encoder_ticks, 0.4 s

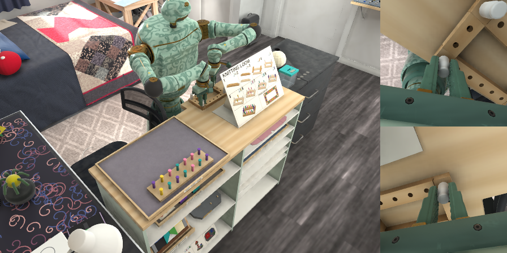R joints 103 28 -93 117 122 -105 -53, 419 -71 44, 0 1 -100, -7 -100 -1, 17. L joints 109 34 -100 138 120 -98 -21, 330 108 44, -1 1 -100, 41 -91 -1, 17. Torso joints 234. Base. Camera 1347 -1003 1050, -55 50 -67, 68 73 -2
3222,2361,985,3383,3434,856,1443,17,3294,2430,911,3622,3410,928,1804,17,234,0,0,2048

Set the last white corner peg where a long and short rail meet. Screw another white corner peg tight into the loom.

3305,2352,894,3382,3427,970,1968,8,3214,2436,986,3622,3431,832,1269,7,234,0,0,2048
